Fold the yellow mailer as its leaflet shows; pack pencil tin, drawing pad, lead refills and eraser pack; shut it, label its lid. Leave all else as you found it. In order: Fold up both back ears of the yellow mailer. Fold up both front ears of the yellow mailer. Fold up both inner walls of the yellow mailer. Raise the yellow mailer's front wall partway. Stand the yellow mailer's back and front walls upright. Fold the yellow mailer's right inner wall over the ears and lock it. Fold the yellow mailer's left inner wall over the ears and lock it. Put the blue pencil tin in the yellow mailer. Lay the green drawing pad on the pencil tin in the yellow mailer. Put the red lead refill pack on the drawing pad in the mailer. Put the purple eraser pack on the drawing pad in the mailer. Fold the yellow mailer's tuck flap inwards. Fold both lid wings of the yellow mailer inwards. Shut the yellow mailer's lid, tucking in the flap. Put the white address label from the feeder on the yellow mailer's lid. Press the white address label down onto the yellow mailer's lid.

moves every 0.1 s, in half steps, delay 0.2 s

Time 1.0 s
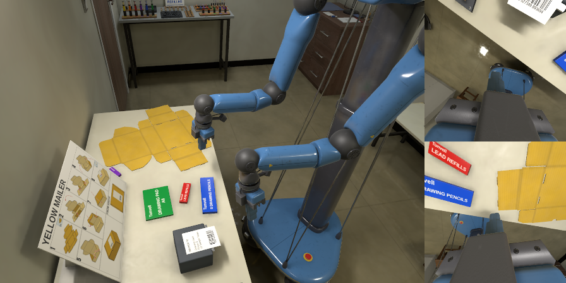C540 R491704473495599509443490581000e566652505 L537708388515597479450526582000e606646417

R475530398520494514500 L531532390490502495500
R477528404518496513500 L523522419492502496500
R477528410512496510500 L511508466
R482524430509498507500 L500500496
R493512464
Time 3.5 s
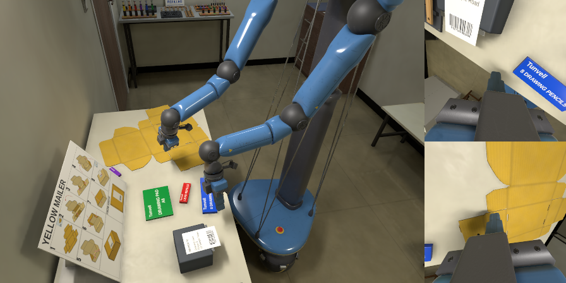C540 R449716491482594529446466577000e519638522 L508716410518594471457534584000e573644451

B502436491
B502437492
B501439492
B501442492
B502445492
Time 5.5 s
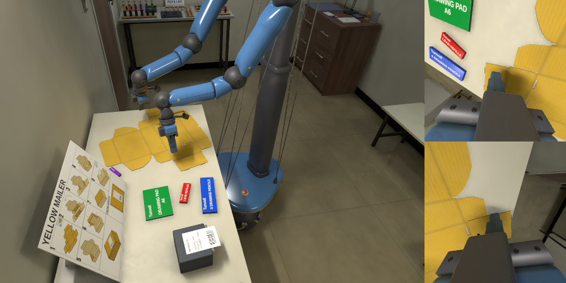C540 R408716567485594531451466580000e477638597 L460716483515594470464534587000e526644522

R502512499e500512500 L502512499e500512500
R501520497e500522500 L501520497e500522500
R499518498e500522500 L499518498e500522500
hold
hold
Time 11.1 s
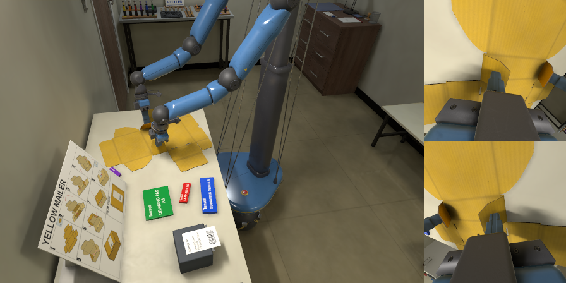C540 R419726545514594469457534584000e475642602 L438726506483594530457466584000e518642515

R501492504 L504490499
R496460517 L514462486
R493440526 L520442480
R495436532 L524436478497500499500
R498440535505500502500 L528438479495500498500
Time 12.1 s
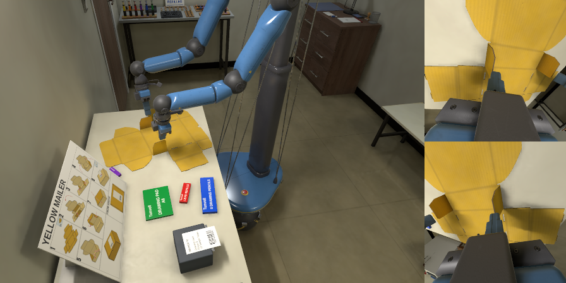C540 R421713553513596474457529586000e482648608 L446712503487596524456473585000e528648518

R570524589537504518500 L614526507463496482500
R571534587542504521500 L614536509460496479500
R568540586542504521500 L610540508462496478500
R568542584539504519500 L607542507464496479500
R567546582532504518500 L607546507470496481500
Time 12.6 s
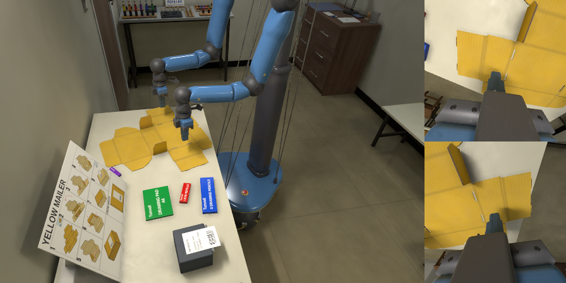C540 R438716575498600505458495591000e504657619 L474716504501600494452506587000e550657529

R559544572522502513500 L593544508476496488500
R534538541511500507500 L551538506487498494500
R511528513503500503500 L516528503
R500516500 L499514498
hold
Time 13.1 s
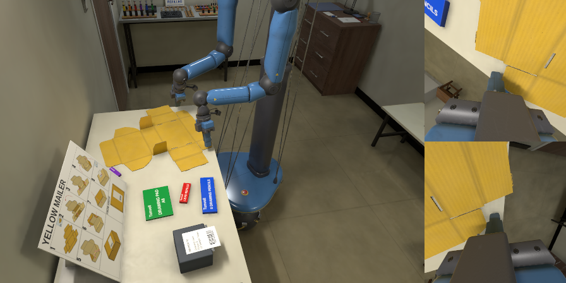C540 R454728594484594530463466587000e519658630 L499728506515594470451534581000e568658534

hold
L501500502
hold
hold
R501498502 L501498502
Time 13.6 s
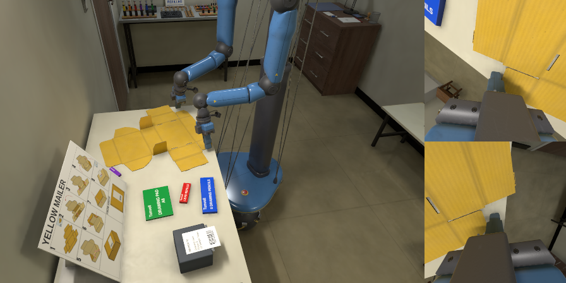C540 R453730594484594530464466587000e519658630 L498730505515594470451534581000e567658534

R503498501 L503498501
hold
hold
R500498500
hold
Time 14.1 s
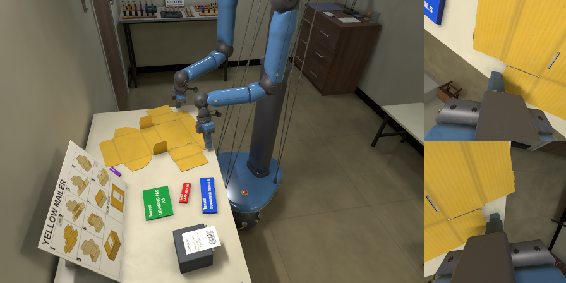C540 R454729594484594530464466587000e520658631 L499729506515594470451534581000e568658534

R501506497 L500506500
R504518494 L500516500
R505522492 L500520500
R504516492 L500518500
R504508492 L498510505
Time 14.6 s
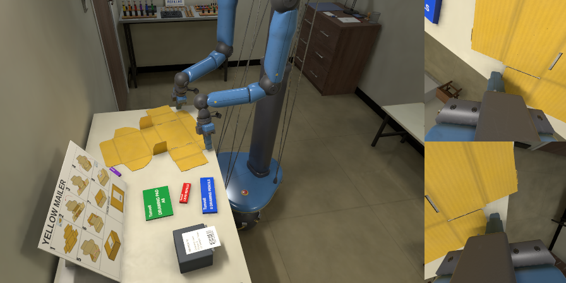C540 R455732593484594530464466587000e519658630 L499732506515594470451534581000e567658534

R508502486500500500500 L494504513
R509502484 L493504515
hold
R502498493505506485500 L495498510508494488500
R502486493516516462500 L495486510521484464500
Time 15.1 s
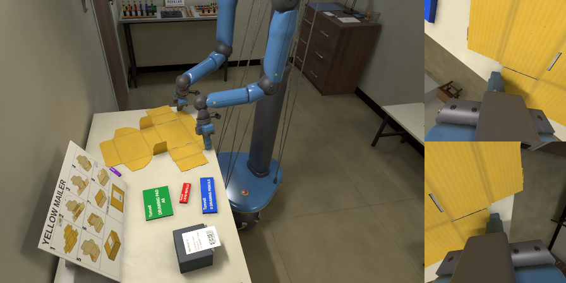C540 R456733591484593532464465586000e518658629 L499733507516594468452535580000e566658533

R502472489512510453500 L491472510533490462500
R504466482491488459500 L485466512541510483500
R509466478468480465500 L486468520548518508500
R516466475449488468500 L489466528557512526500
R519470470439496467500 L487468535561504533500
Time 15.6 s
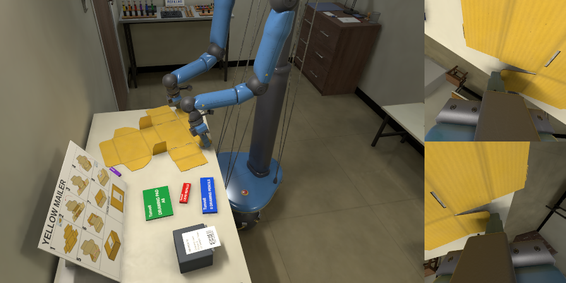C540 R456728590512593535453475585000e508657621 L497728508536593490459526588000e553657531

R522476466436500466500 L484476538563502532500
R526488454446504475500 L477488547550496530500
R528498438464514494500 L466498558525486527500
R535510434475520514500 L465510566504480528500
R536520437479520529500 L469518565489482534500
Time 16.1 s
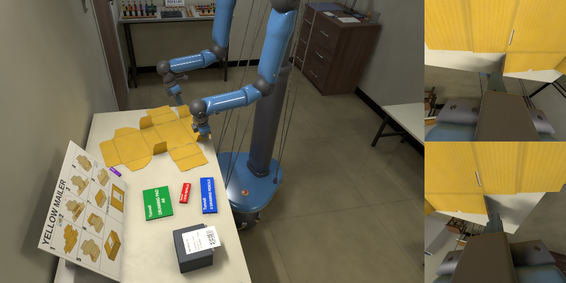C540 R461721580534593486453530583000e510658625 L493721518508593536460470587000e559658530

R532530449483514528500 L476530556487486528500
R526544460 L480544544493494515500
R513544472497500503500 L485542527
R501524485 L489524511
R489478504 L498480490
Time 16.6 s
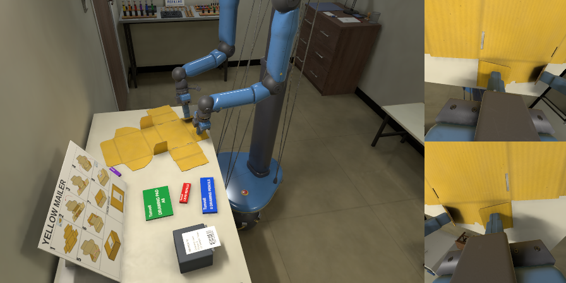C540 R469730566515594470457534584000e521658632 L486729533485594530458466584000e570658534

R480426527 L510426469
R472406540503500501500 L515406454497500499500
R468422540508500504500 L514422452494500496500
R457450540513500506500 L508450441489500493500
R441472543515498507500 L502472427486502490500
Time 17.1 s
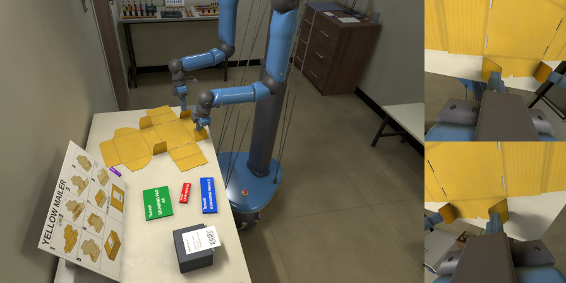C540 R464716571515595471457532584000e522658632 L487716527485595529457467584000e571658535

R423496552523498511500 L497496407480502486500
R408518562533496515500 L497520388470504483500
R400534565544496520500 L498536381460504479500
R400544565550494526500 L498544381452506473500
R402548562548494527500 L498548381450506474500
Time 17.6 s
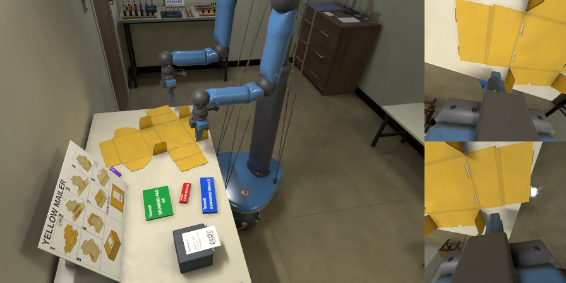C540 R445714585505600493453508588000e514658627 L487714502497599509457490590000e563658531

R402550562541494525500 L498548381454506479500
R423546550530494519500 L498544409464506484500
R460538525517496511500 L498538454479504491500
R490526508 L500526487
R501512502 L502510499
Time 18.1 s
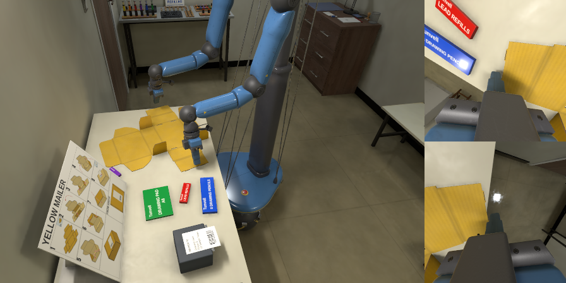C540 R421727601486595529451468581000e500656620 L486727474515595472463532587000e549656525

hold
hold
hold
hold
hold
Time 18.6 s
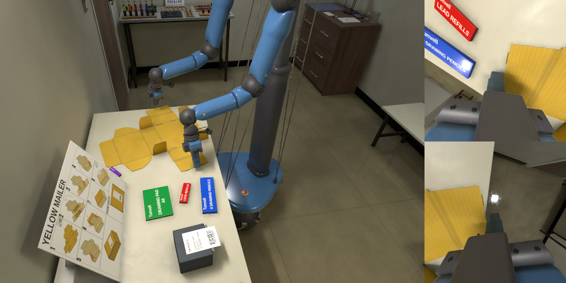C540 R421729601484594530451466580000e499656619 L486729473516594470464534587000e547656524

R499500498 L499500498
R499500498 L499500498
hold
hold
R495510493 L494510500
